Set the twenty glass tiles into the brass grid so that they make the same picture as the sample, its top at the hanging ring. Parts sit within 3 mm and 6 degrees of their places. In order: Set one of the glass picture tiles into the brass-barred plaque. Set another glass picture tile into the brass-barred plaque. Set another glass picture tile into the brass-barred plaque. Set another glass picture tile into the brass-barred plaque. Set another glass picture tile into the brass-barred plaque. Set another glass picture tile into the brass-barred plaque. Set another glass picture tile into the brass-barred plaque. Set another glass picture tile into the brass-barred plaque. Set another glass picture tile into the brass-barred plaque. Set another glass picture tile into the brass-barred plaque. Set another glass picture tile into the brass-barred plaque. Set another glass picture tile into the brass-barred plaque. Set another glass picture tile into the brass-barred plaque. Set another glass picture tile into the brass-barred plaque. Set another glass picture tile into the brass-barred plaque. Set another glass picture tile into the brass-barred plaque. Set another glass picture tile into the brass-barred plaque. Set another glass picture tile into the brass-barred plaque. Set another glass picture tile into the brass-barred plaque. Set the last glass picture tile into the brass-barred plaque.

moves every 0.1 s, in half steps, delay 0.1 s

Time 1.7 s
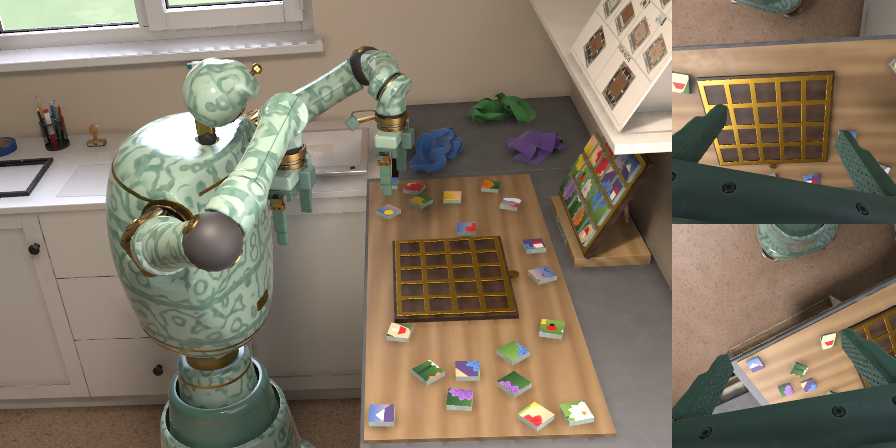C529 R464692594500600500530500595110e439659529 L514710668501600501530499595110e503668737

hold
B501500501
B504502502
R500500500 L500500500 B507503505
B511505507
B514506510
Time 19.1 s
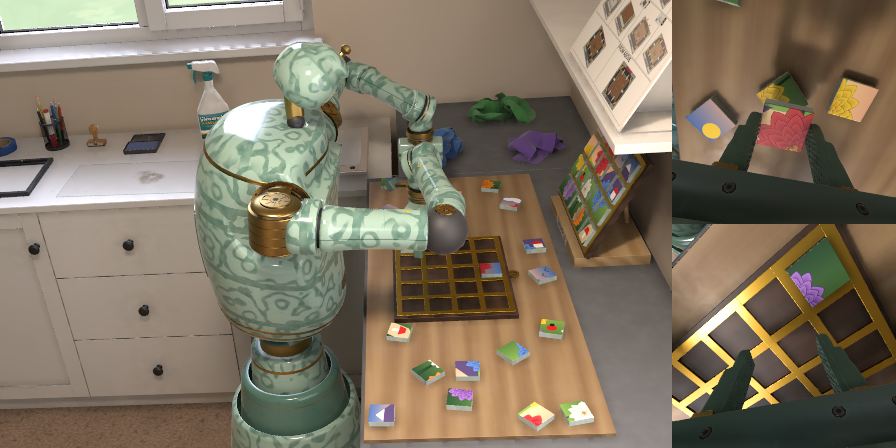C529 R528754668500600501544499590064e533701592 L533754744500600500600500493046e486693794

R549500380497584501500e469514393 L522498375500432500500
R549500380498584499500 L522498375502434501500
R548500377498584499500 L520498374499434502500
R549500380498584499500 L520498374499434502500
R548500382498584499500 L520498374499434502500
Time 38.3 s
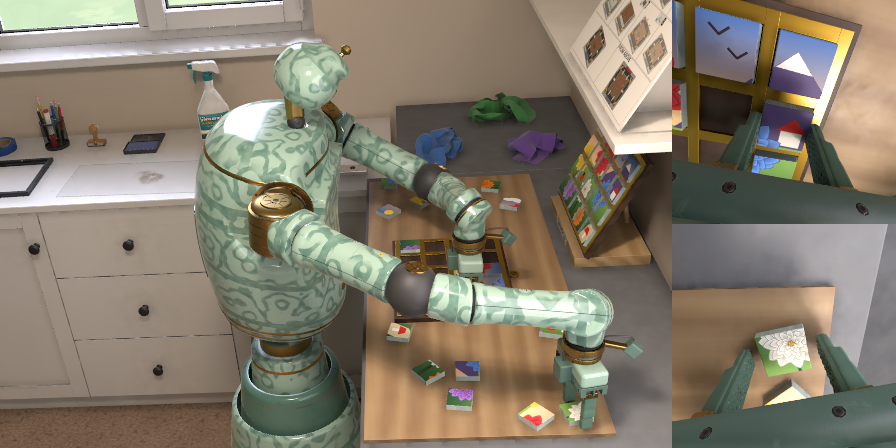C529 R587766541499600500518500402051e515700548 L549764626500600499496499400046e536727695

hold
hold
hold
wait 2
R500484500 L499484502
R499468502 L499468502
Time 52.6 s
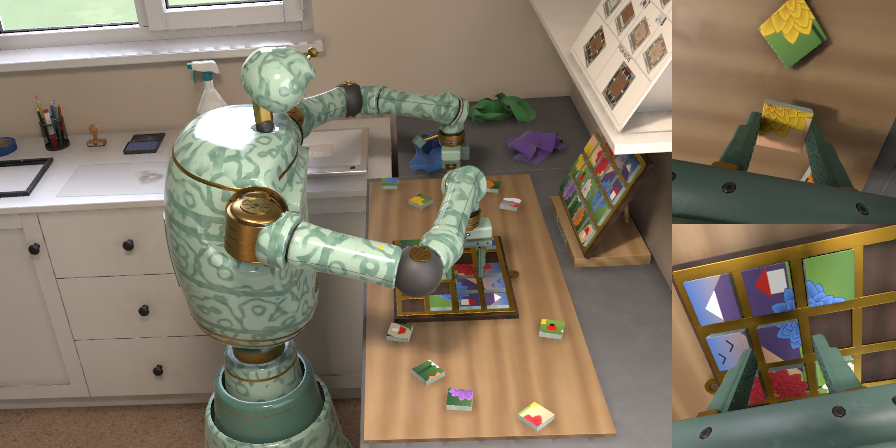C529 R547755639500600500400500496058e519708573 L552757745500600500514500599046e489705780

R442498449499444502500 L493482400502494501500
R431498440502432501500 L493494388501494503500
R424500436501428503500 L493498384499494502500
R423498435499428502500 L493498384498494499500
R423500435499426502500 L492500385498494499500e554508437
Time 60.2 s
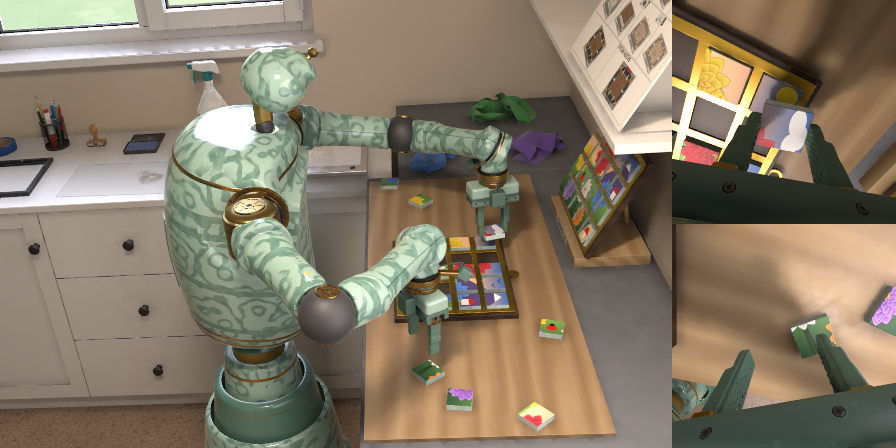C529 R521755584500600501545501411064e478693523 L569755683501600500598499519046e522713734

R501502468500488500500 L485502463500520500500
R499500486 L491500483
hold
hold
L500498500
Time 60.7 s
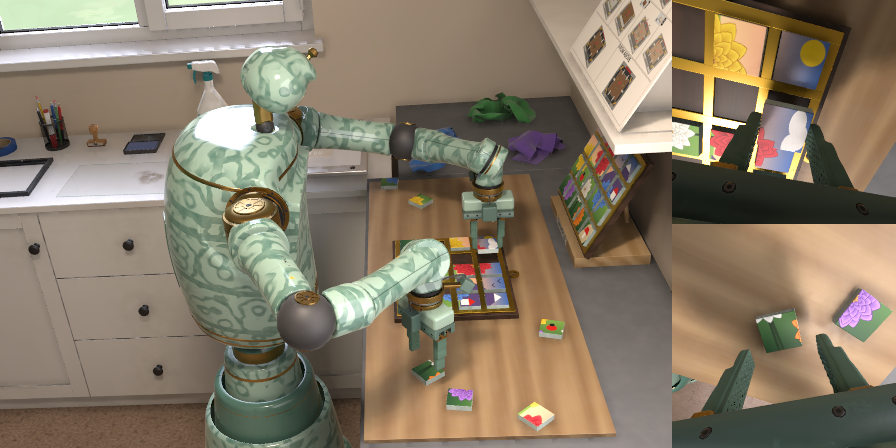C529 R522756573500600501557501418064e472693520 L565756670500600500600500497046e523714727

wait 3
R499500502
hold
R500500500
hold
hold
R501516505 L499510502
R502534508498500499500 L501522503
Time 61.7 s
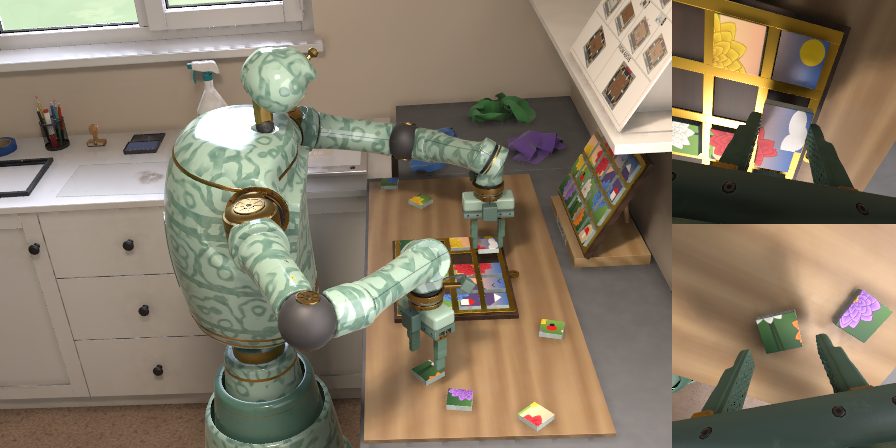C529 R522756573500600500557500418064e472693520 L565756670500600500600500497046e523714727

R500540507 L502526501e492526498
R500536504 L500522500
R500524500 L500516500
R500512500500500500480 L500512500
L497508501
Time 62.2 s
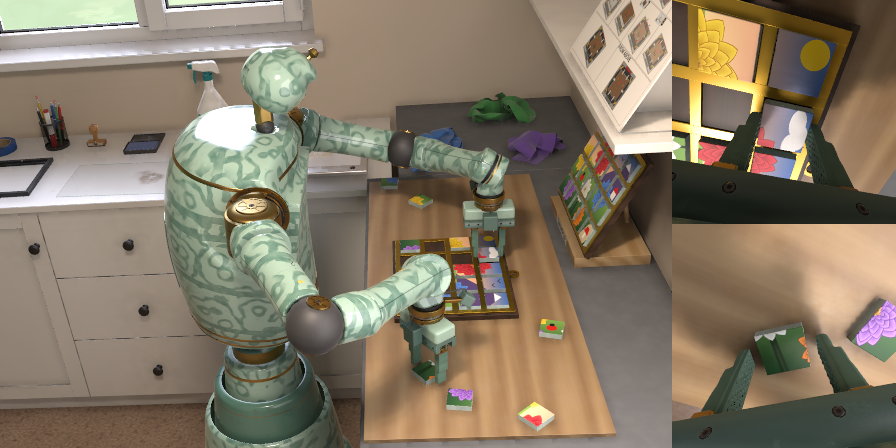C529 R522765574500600500556500417064e475696521 L565762670500600500600500497046e521719726

L497504501498500499503
R498500499
hold
hold
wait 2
R499484502 L500484500
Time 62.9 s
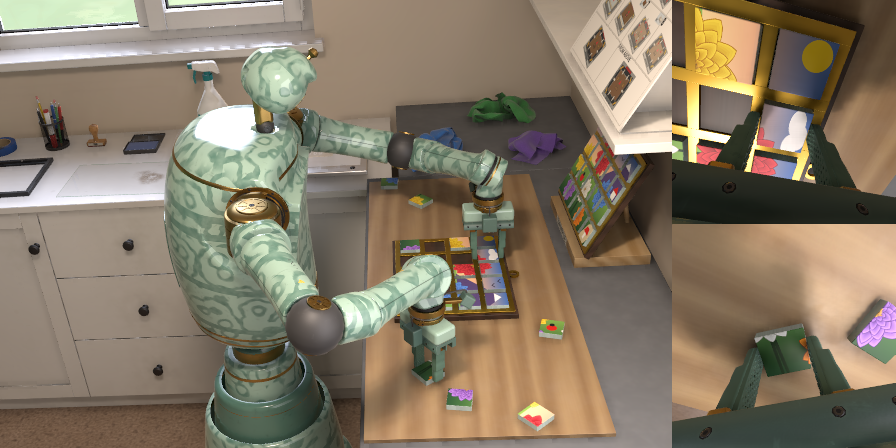C529 R522766574500600500557500418046e475696521 L565764670500600500600500497049e521720727

R498468503 L499466502
R499458513501502498500 L496458507500502500500
R499456529500506500500 L491460518500506500515
R500462558500514500500 L481472542500514500500
R499472586500520500500e566488533 L470490569500520500500
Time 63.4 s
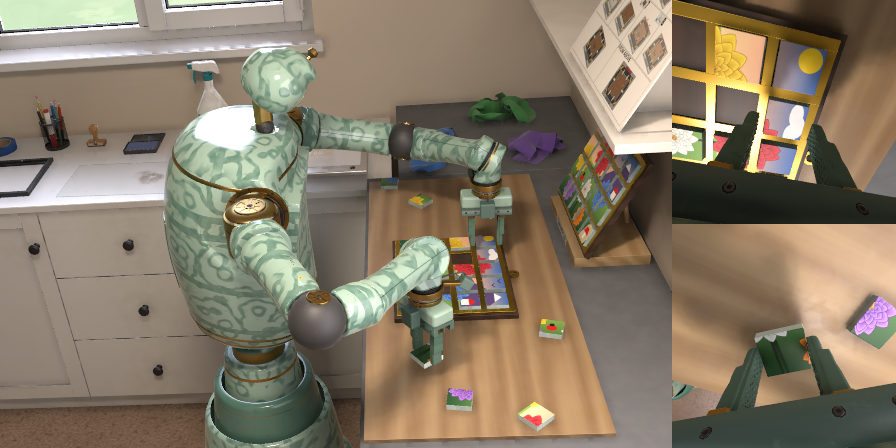C529 R522757579500600500554500416046e476694522 L564755673501600500600499494063e522715729

R498484608500522500500 L459500595500528500500
R498494620500526500500 L451500613500534500500
R497498625501528498500 L449500619500536500500e440512607
R496498626501528498500 L447500622502536501500e430512600
R497500625501528498500 L447500622502536501500
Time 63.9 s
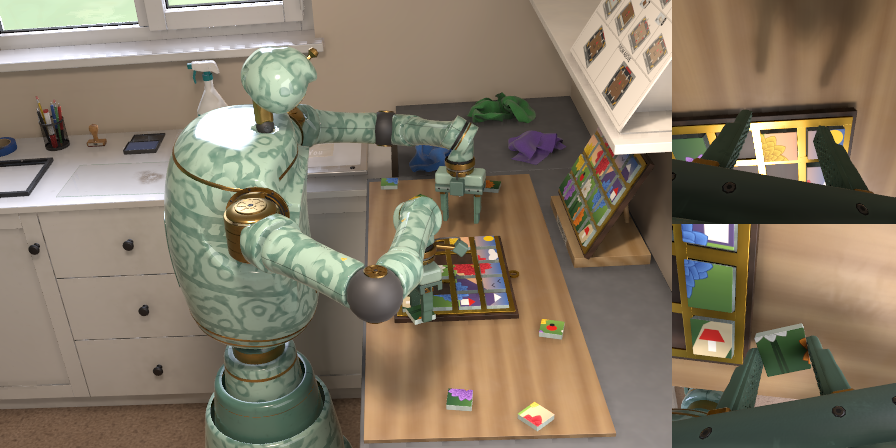C529 R521754610500600499532499405046e499694538 L552754701501600499594499465064e511717755

R495500625502528501500 L447502622502536501500
R497500625503526499500 L447504622502536501500
R497502622501526498500 L447504620500536500500
R497504610501524498500 L451506608500532500500
R497506594501522498500 L459508595502528501500
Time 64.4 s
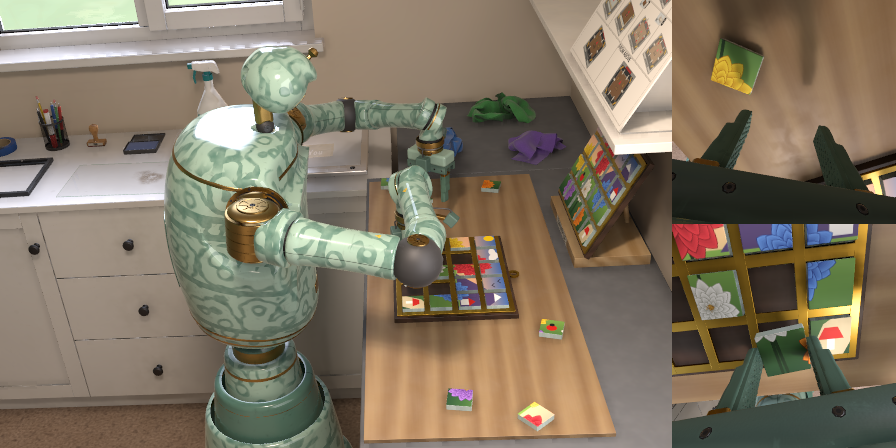C529 R520754643500600499507499400046e518699568 L537755733501600499577499436064e486715779

R497506566502516501500 L472506565502520501500
R500502539503508499500 L483502539500512500500e465488516
R502500515501504498500 L491500518
R501500503
hold
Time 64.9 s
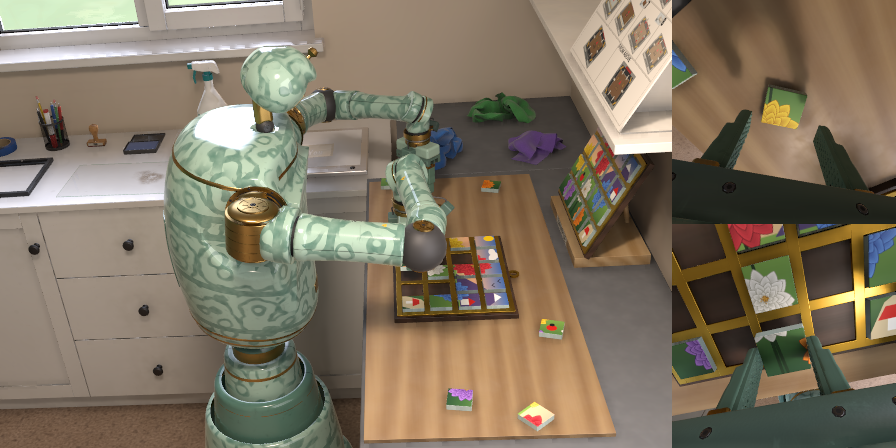C529 R519755656500600500497500400046e522701584 L531756746500600499568499426064e472711787

hold
hold
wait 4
R499510497 L501518503
R499522497 L502536504502498501500
R501526498 L501542503
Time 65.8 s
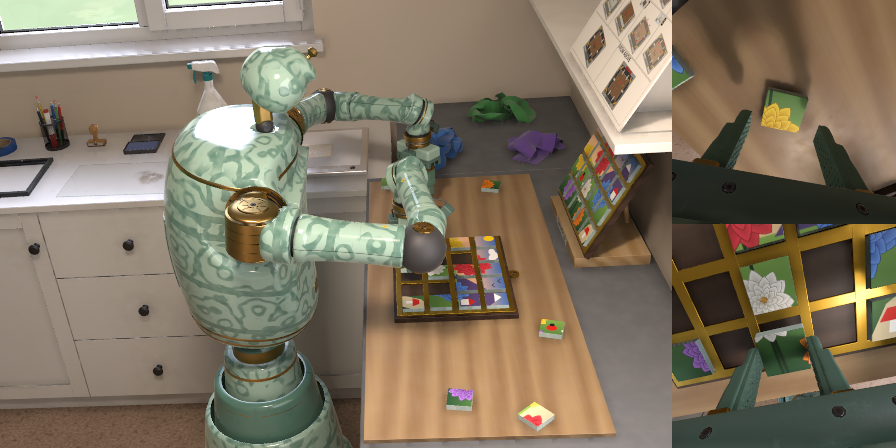C529 R519756656500600500497500400046e522702584 L531758746500600499568499427064e472711787

R500522500 L499538502
R500516500 L499524502
R498512499 L499512502501500498479
R498508499
R498504499500500500503 L498500499
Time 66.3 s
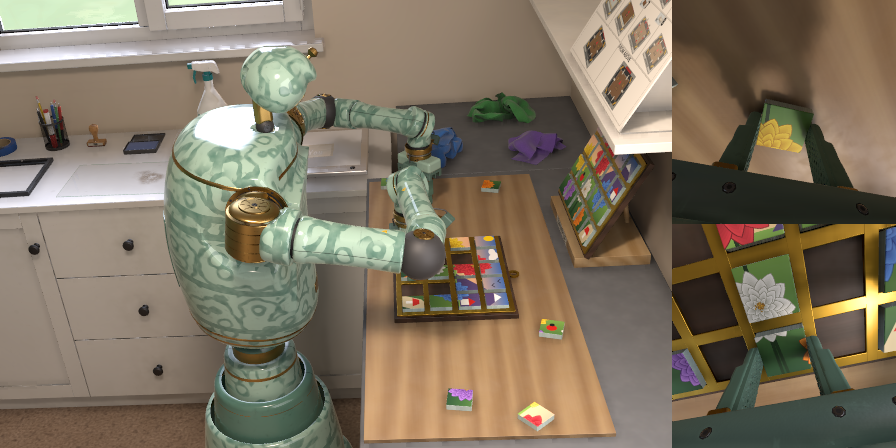C529 R519762656500600500497500400046e521705584 L532766747500600500568500427045e471715786

hold
R500500500
hold
hold
R500482500 L500484500
R498468499 L499468497499498502500
